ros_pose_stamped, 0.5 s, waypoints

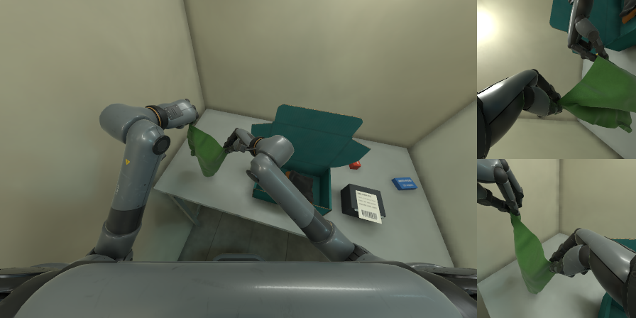R 501 41 221, 7 63 -77, 99 7 15, 0, tips 16 39 125, 24 52 125, 6 51 125, -14 42 56. L 539 168 316, 63 15 -76, -49 84 -23, 0, tips 14 -40 124, 24 -52 125, 6 -50 125, -13 -48 121. Base. Head 0 54. Camera 123 0 679, 58 0 -81, 0 -100 0
right_pose: {position: {x: 0.5013, y: 0.0407, z: 0.2209}, orientation: {x: -0.624, y: -0.705, z: -0.276, w: 0.192}}
right_gripper: {position: 0.0000}
right_thumb: {thumb_x: 0.0160, thumb_y: 0.0385, thumb_z: 0.1247}
right_index: {index_x: 0.0239, index_y: 0.0519, index_z: 0.1254}
right_middle: {middle_x: 0.0056, middle_y: 0.0507, middle_z: 0.1248}
right_ring: {ring_x: -0.0135, ring_y: 0.0424, ring_z: 0.0563}
left_pose: {position: {x: 0.5392, y: 0.1683, z: 0.3161}, orientation: {x: -0.280, y: 0.896, z: -0.023, w: 0.345}}
left_gripper: {position: 0.0000}
left_thumb: {thumb_x: 0.0141, thumb_y: -0.0403, thumb_z: 0.1243}
left_index: {index_x: 0.0239, index_y: -0.0518, index_z: 0.1254}
left_middle: {middle_x: 0.0056, middle_y: -0.0504, middle_z: 0.1253}
left_ring: {ring_x: -0.0126, ring_y: -0.0476, ring_z: 0.1211}
base: {forward: 0.0000, left: 0.0000, turn_left: 0.000}
head: {pan: 0.001, tilt: 0.949}

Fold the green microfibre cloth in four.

right_pose: {position: {x: 0.4907, y: 0.0449, z: 0.2353}, orientation: {x: -0.619, y: -0.731, z: -0.243, w: 0.150}}
right_thumb: {thumb_x: 0.0183, thumb_y: 0.0594, thumb_z: 0.1169}
right_index: {index_x: 0.0229, index_y: 0.0396, index_z: 0.1206}
right_middle: {middle_x: 0.0056, middle_y: 0.0416, middle_z: 0.1200}
right_ring: {ring_x: -0.0134, ring_y: 0.0425, ring_z: 0.0562}
left_pose: {position: {x: 0.5322, y: 0.1841, z: 0.3064}, orientation: {x: -0.391, y: 0.870, z: -0.021, w: 0.299}}
left_gripper: {position: 0.0002}
left_thumb: {thumb_x: 0.0185, thumb_y: -0.0594, thumb_z: 0.1173}
left_index: {index_x: 0.0229, index_y: -0.0396, index_z: 0.1206}
left_middle: {middle_x: 0.0056, middle_y: -0.0443, middle_z: 0.1222}
left_ring: {ring_x: -0.0131, ring_y: -0.0476, ring_z: 0.1211}
